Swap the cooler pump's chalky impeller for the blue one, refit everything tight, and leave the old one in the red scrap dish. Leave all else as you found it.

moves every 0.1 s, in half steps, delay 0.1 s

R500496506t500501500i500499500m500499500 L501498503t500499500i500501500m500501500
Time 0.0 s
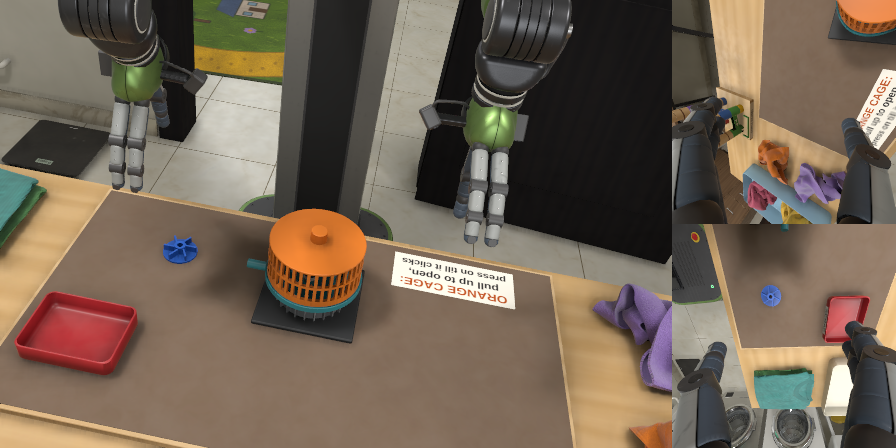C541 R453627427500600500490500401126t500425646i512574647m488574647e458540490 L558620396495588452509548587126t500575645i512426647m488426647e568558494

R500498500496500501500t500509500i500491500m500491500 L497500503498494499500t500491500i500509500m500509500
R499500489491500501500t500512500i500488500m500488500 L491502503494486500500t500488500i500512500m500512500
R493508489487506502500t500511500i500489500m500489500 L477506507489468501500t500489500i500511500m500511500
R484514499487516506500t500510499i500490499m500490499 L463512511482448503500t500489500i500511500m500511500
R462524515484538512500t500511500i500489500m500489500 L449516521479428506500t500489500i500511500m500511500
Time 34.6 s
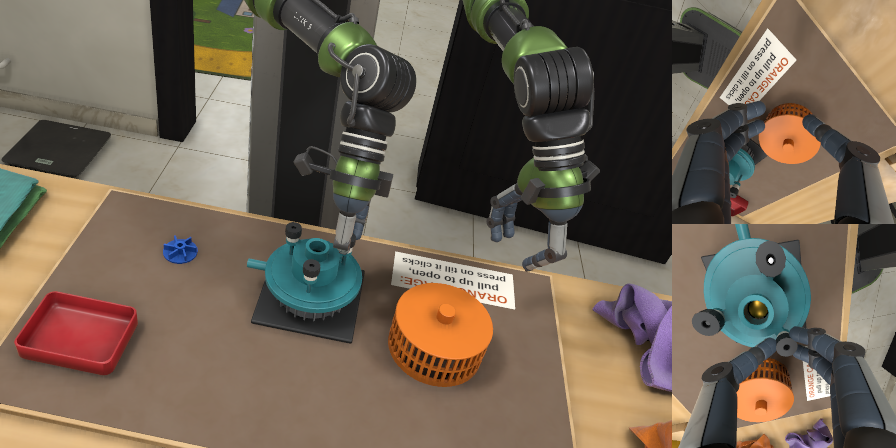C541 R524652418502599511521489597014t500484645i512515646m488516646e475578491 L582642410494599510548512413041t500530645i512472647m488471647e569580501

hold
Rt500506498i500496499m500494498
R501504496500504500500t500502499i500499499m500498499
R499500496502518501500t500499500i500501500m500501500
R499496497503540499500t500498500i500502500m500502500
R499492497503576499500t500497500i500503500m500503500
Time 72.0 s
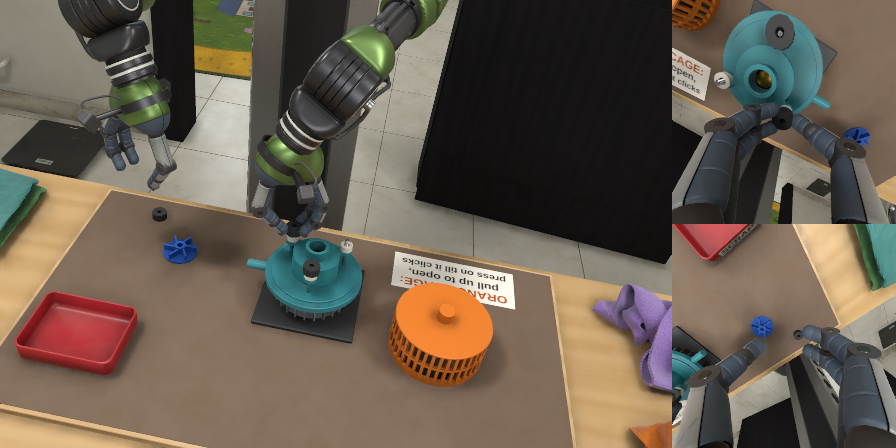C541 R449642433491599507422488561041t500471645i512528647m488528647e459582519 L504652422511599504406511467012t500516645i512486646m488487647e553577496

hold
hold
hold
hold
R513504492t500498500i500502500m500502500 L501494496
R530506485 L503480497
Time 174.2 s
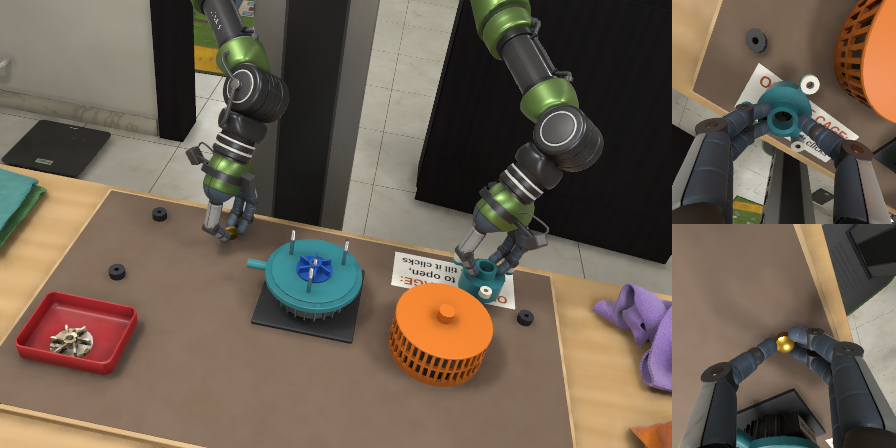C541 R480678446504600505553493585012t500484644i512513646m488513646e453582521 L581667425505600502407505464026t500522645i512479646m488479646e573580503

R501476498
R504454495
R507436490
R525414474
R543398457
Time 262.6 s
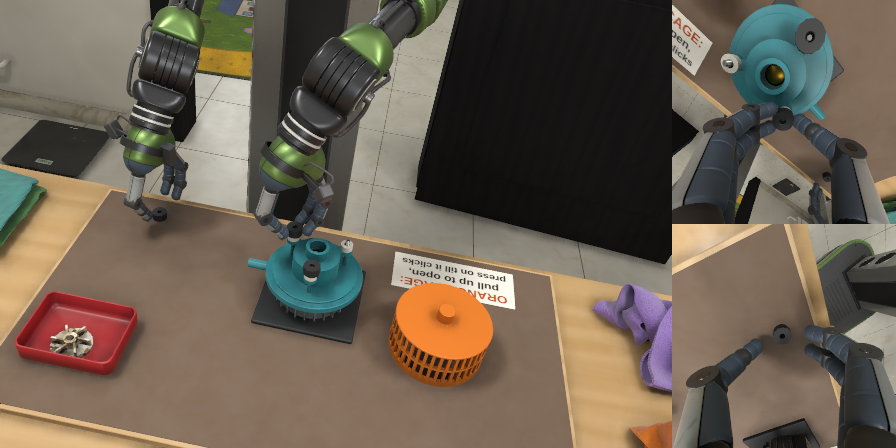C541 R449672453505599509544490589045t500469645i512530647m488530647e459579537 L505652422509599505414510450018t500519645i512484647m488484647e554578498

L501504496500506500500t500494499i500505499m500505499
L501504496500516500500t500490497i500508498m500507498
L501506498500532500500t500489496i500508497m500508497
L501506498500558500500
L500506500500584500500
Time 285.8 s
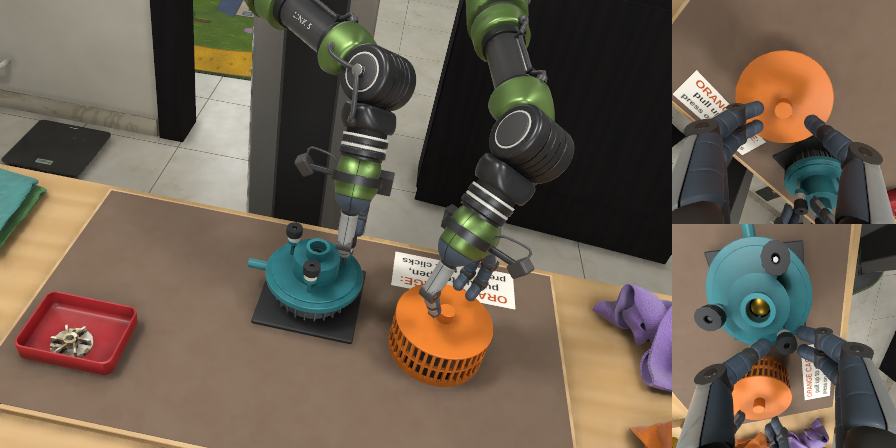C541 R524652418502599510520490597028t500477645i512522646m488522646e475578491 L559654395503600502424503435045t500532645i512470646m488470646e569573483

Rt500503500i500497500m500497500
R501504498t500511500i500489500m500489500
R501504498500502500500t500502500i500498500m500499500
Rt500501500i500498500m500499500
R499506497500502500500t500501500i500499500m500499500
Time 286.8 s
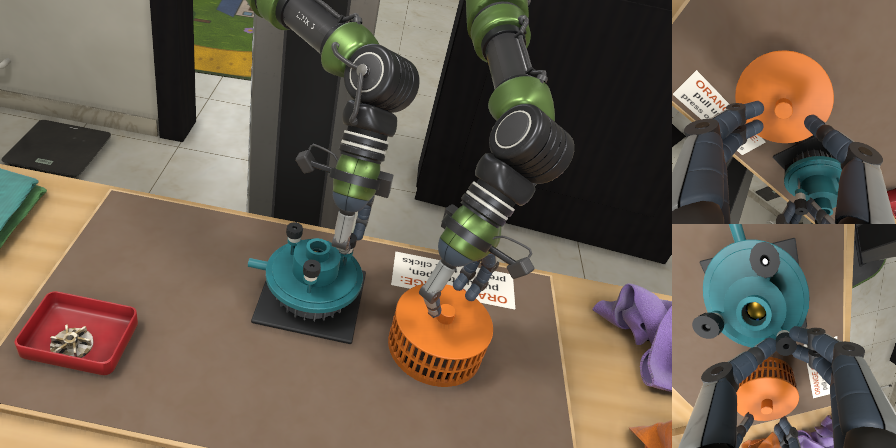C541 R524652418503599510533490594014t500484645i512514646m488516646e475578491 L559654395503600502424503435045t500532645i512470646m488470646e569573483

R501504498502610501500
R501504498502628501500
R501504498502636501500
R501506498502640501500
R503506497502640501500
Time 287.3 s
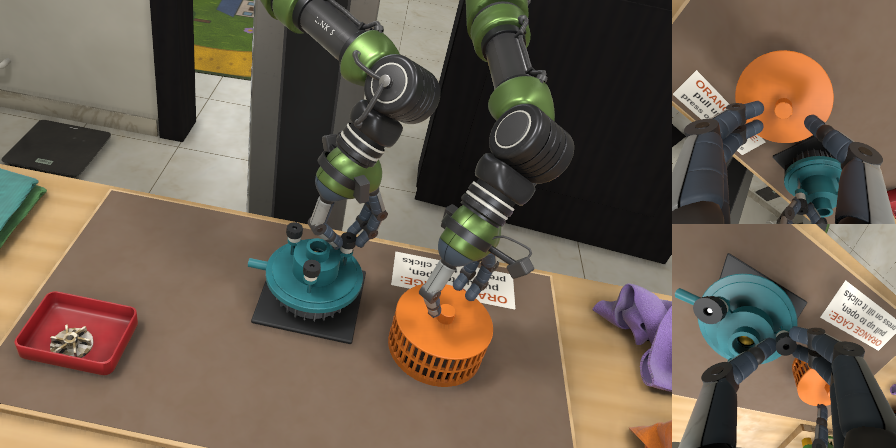C541 R524652419511599503594488532014t500484645i512514646m488516646e481575484 L559654395503600502424503435045t500532645i512470646m488470646e569573483

R503506497502640501500
R503506497502640501500
R504506495502640501500
R504506495502640501500
R504506495503642499500
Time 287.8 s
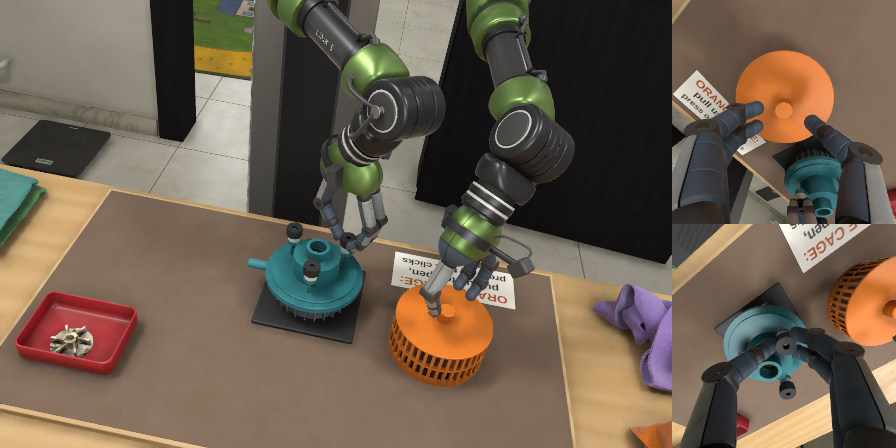C541 R524652419508599491572488432014t500484645i512514646m488515646e485570475 L560654395503600502424503435045t500532645i512470646m488470646e569573483

R502506492503642499500
R502506492503642497500
R502506492503640499500
R502506494501640498500
R500506494501642498500
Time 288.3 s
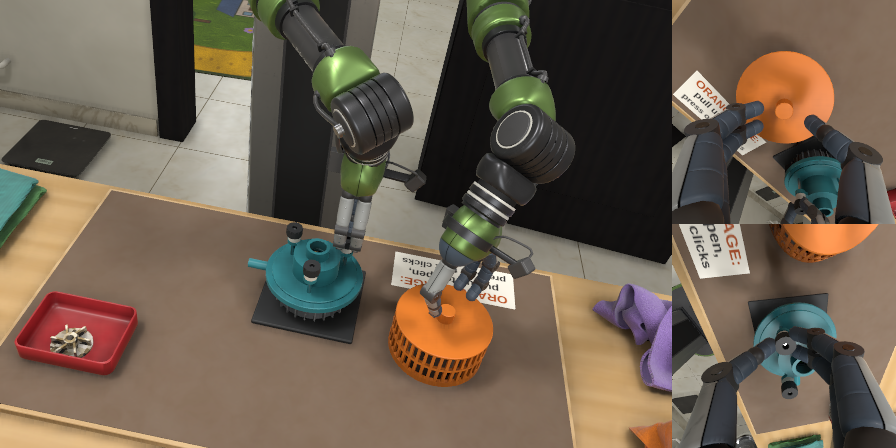C541 R525652419496599489473489404014t500484645i512514646m488515646e481571474 L560654395503600502424503435045t500532645i512470646m488470646e569573483

R500506494499642497500
R500506494499642497500
R500506494499642497500
R498504493499642497500
R497506495499640497500
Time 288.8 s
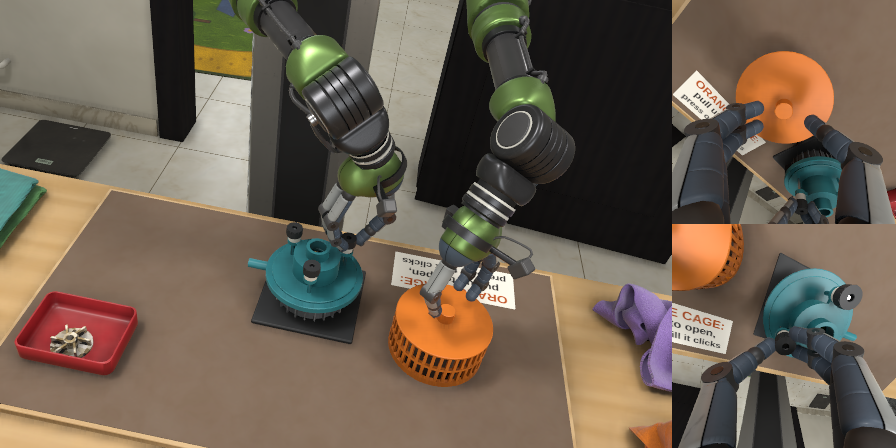C541 R525652419488599498403488480014t500483645i512514646m488515646e474576484 L560654395503600502424503435045t500532645i512470646m488470646e569573483

R497506495499636497500
R497506495497630497500
R499506496497594497500
R501504496496550499500
R501504496498516499500
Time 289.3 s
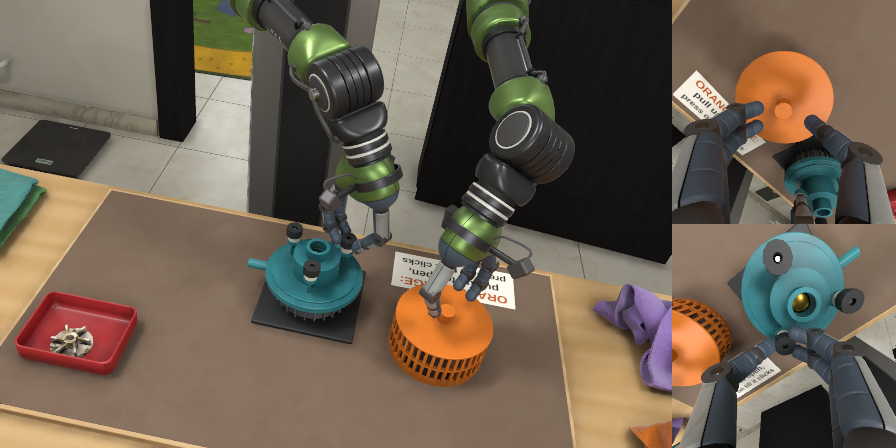C541 R525652418492599508425489566014t500483645i512513646m488515646e471579492 L559654395503600502424503435045t500532645i512470646m488470646e569573483

hold
hold
Rt500506498i500498499m500496498
R501504498500496500500t500501500i500499500m500499500
R501500498500482500500t500498500i500501500m500501500
R501496498502462501500t500497500i500502500m500502500
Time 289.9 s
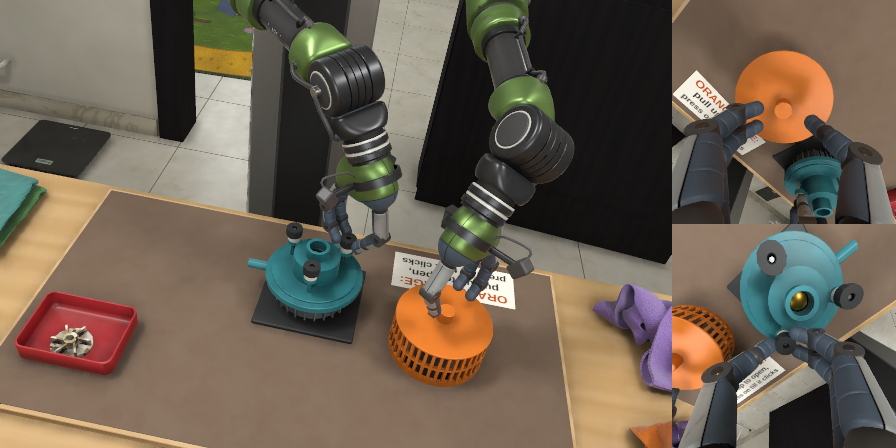C541 R525652418492599507427490567015t500483645i512515646m488515646e470579493 L559654395503600502424503435045t500532645i512470646m488470646e569573483

R500492500501426503500t500496500i500503500m500504500
R500492500501392503500t500496500i500504500m500505500
R503496499499372502500
R503500497499364502500t500499500i500503500
R503504497499362502500i500503500
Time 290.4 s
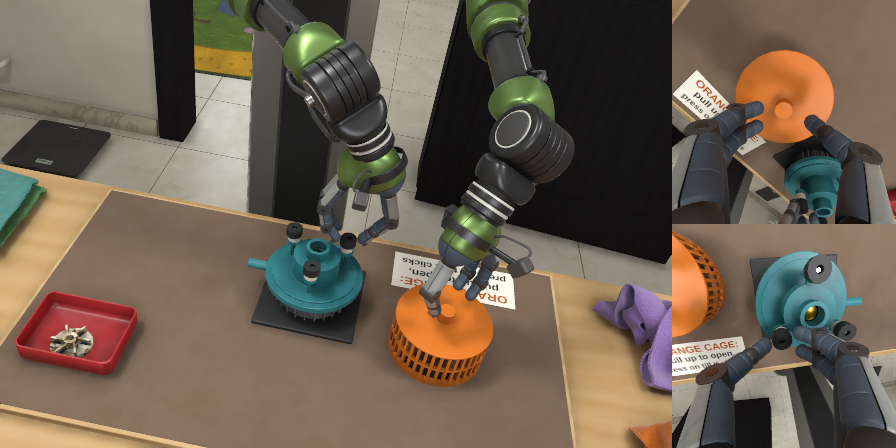C541 R525650419487599500401487504025t500478645i512519646m488520646e471578489 L559654395503600502424503435045t500532645i512470646m488470646e569573483

R503504497499362504500m500501500
R501504498498364506500
R500506500496364507500i500501500m500501500
R498506499494364504500t500499500
R498506499494364504500
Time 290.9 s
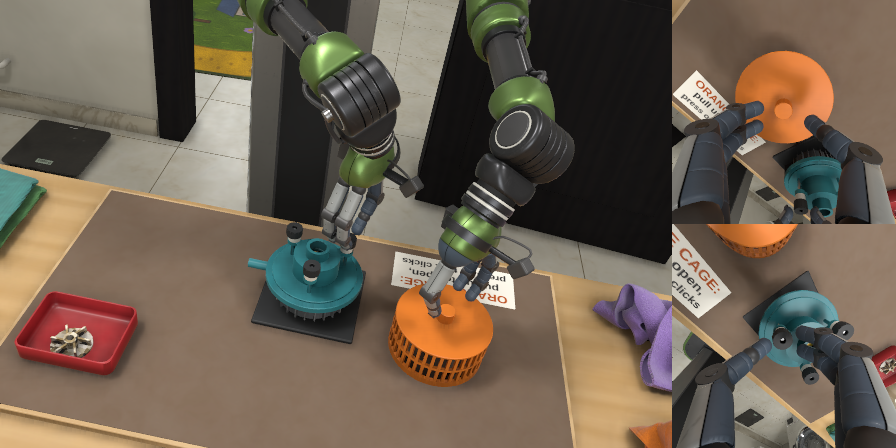C541 R525650419491598485449482416027t500478645i512521646m488521646e477575481 L560654395503600502424503435045t500532645i512470646m488470646e569573483

R497506497495364503500
R497506497496364501500
R497504495498364499500
R497504495500364500500
R500504494501364503500
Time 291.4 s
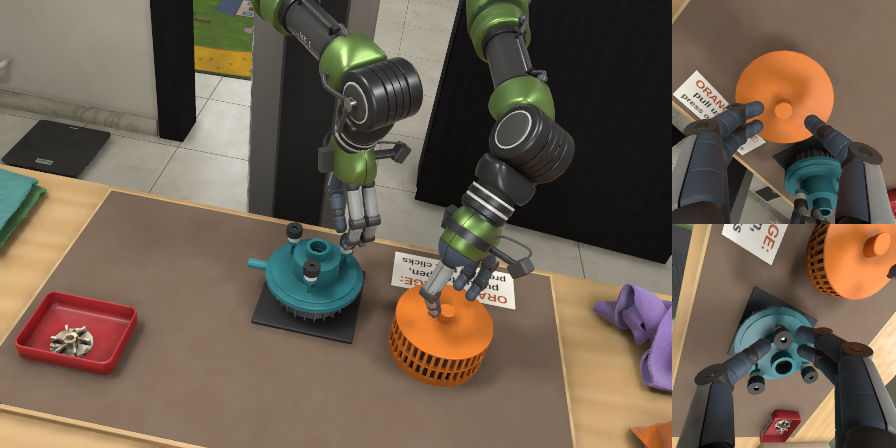C541 R524650419511598481549478415028t500477645i512522646m488522647e480574480 L560654395503600502424503435045t500532645i512470646m488470646e569573483

R500506494503364505500
R501506492502364507500
R501506492501362509500
R502504492499362510500
R502504494499364510500
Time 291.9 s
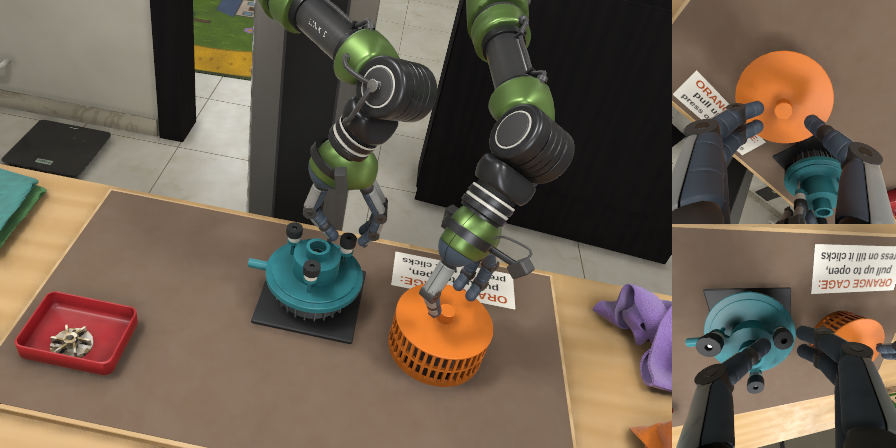C541 R524650419518598500598482502028t500477645i512522646m488522647e481574481 L560654395503600502424503435045t500532645i512470646m488470646e569573483

R502508494497364510500
R501514496496364507500
R504518495494364504500
R501520496495372503500
R501514496496410501500
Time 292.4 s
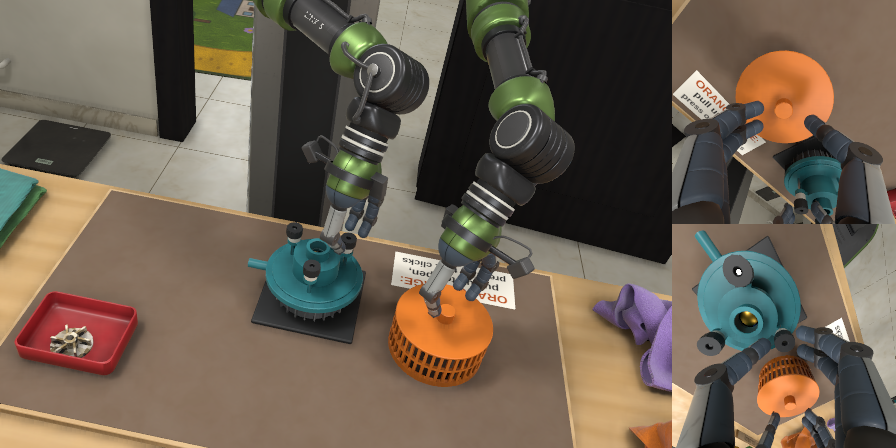C541 R525651418505599511547488587028t500477645i512522646m488522647e478577488 L560654395503600502424503435045t500532645i512470646m488470646e569573483

hold
R501506496
hold
hold
hold
Rt500504500i500496500m500496500
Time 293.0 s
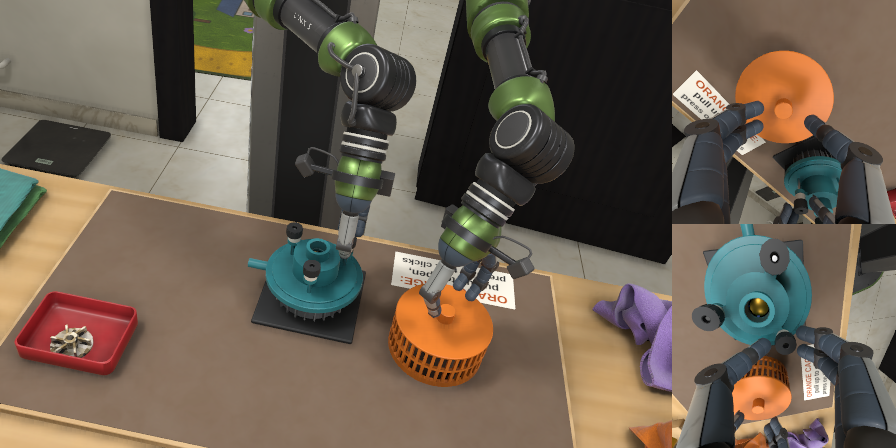C541 R525652418502599510520490597028t500477645i512522646m488522647e474578491 L560654395503600502424503435045t500532645i512470646m488470646e569573483

Rt500512500i500489500m500489500
Rt500503499i500498499m500498499
R501506496500502500500t500502500i500498500m500498500
Rt500502500i500499500m500499500
R501504496500506500500t500506498i500496499m500495499
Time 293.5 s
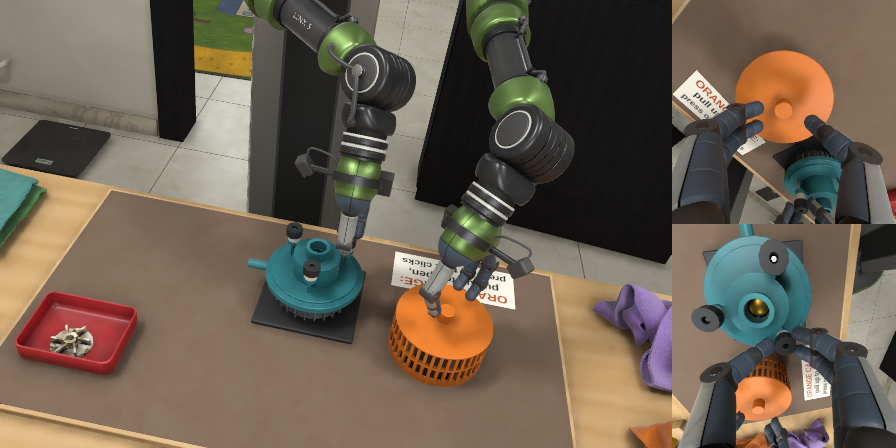C541 R525652418502599510521490597018t500482645i512517646m488517646e474578491 L559654395503600502424503435045t500532645i512470646m488470646e569573483

R499504496500516500500t500509497i500493498m500492498
R499506497502530501500t500511496i500492497m500491497
R501504498502558501500i500493498
R499504497502584501500t500509497
R499506497500610500500
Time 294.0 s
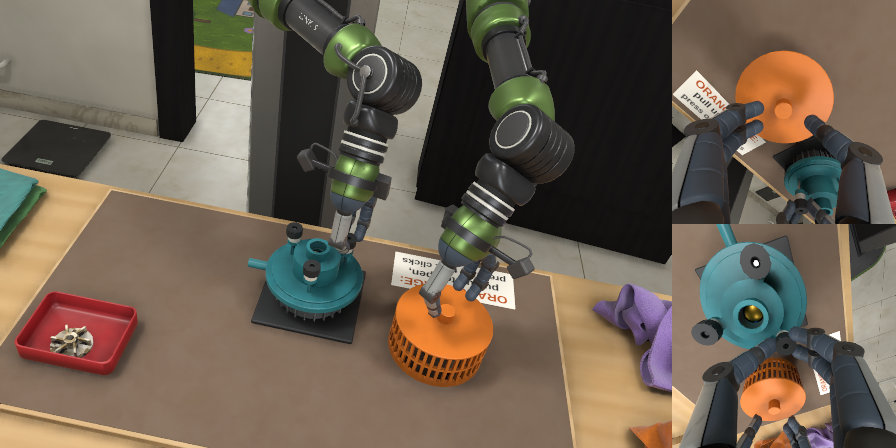C541 R524652418505599510544489589013t500485645i512514646m488515646e476578490 L560654395503600502424503435045t500532645i512470646m488470646e569573483

R498506499500628500500
R500506500499636502500
R501506498501640503500
R501506498502640501500
R503506497502640501500
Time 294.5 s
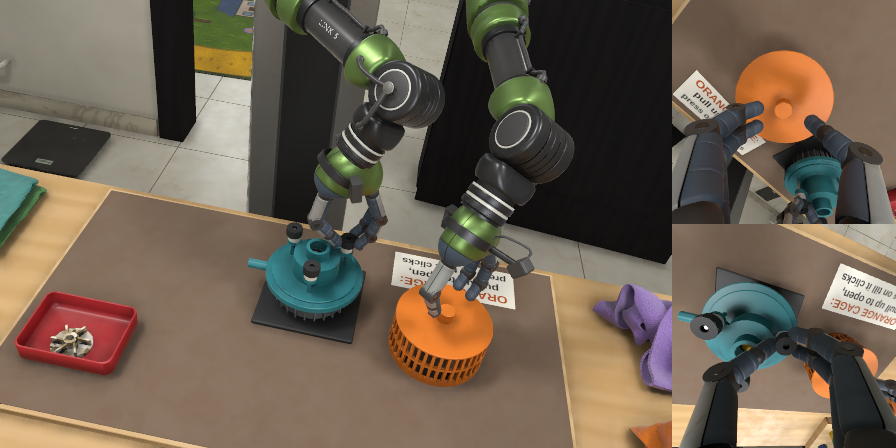C541 R524653419511599501599489511013t500485645i512514646m488515646e483573481 L559654395503600502424503435045t500532645i512470646m488470646e569573483

R503506497502640501500
R503506497502640501500
R504506495503640499500
R504506495501640498500
R504506495501640498500
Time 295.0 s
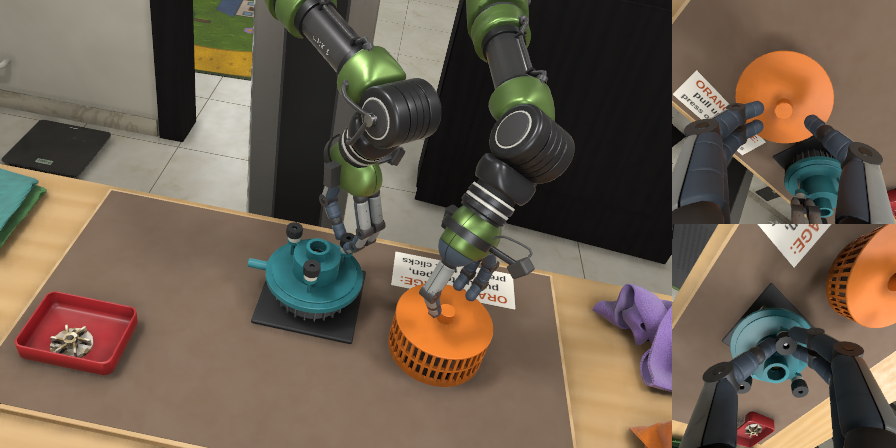C541 R524653420506599491555489417013t500485645i512514646m488515646e485569473 L560654395503600502424503435045t500532645i512470646m488470646e569573483

R504506495501640498500
R502506492501640498500
R502506492501642498500
R502506492501642498500
R502506492499642497500
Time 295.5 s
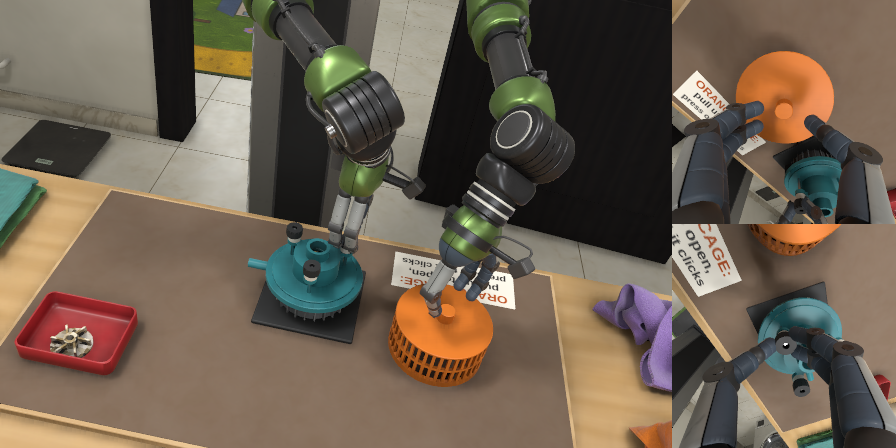C541 R525653420494599490453489413012t500484645i512514646m488514646e479572476 L560654395503600502424503435045t500532645i512470646m488470646e569573483

R501506492499642497500
R500504494499642497500
R498504493499642497500
R498506493498640499500
R498506493496634499500
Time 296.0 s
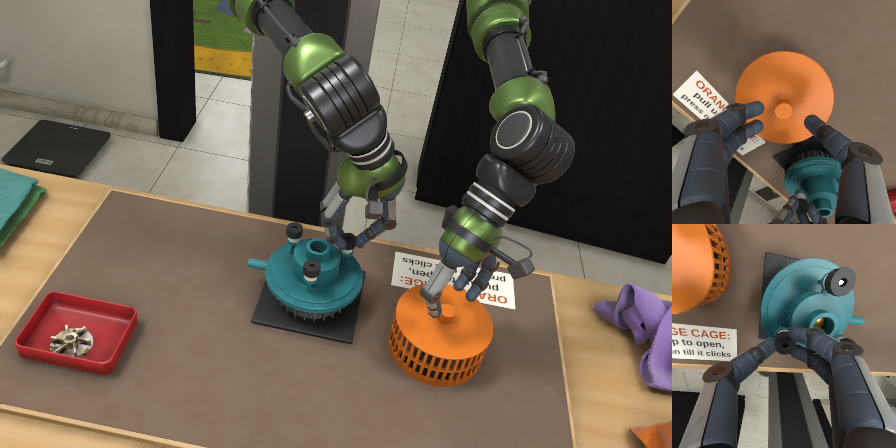C541 R525653419488599502401488502012t500484645i512513646m488514646e473577486 L560654395503600502424503435045t500532645i512470646m488470646e569573483

R498506493496626499500
R497504495496594499500
R499504496496552499500
hold
hold
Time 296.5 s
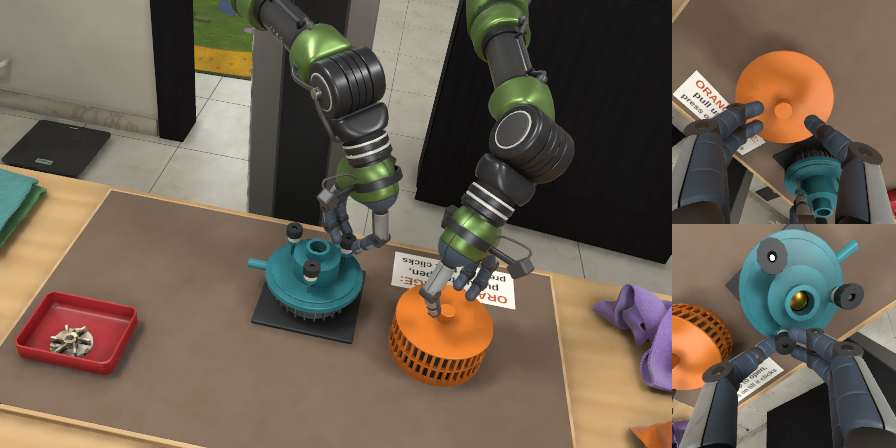C541 R525653419492599508427489568012t500484645i512513646m488514646e471579492 L559654395503600502424503435045t500532645i512470646m488470646e569573483

hold
Ri500496499m500495499 L499528496t500499500i500501500m500501500
R499504496498496499500t500504498i500498499m500498499 L502546494t500496500i500505500m500504500
R499500497498482499500t500499500i500501500m500501500 L502550494
R499496497500460500500t500498500i500502500m500502500 L501538492t500496500i500505500m500504500
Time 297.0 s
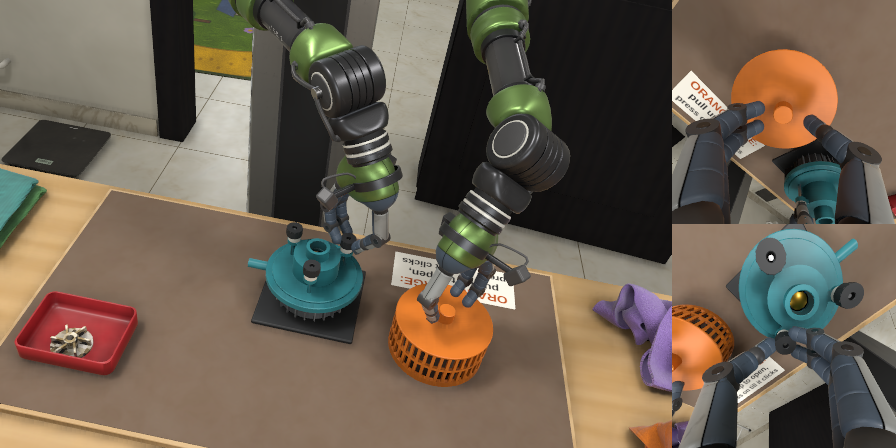C541 R525653419492599508427489567013t500484645i512514646m488514646e471579493 L560659395503600502424503435041t500530645i512472646m488471646e569573482

R501492498499424502500t500497500i500503500m500503500 L498524493t500496500i500505500m500504500
R501490498499392502500t500497500i500504500m500504500 Lt500496500i500505500m500504500
R503494499499372502500t500496500i500506500m500505500 Lt500496500i500505500m500504500
R503500497499364502500m500505500 Lt500496500i500505500m500504500
R503504497499362502500t500498500 Lt500496500i500505500m500504500
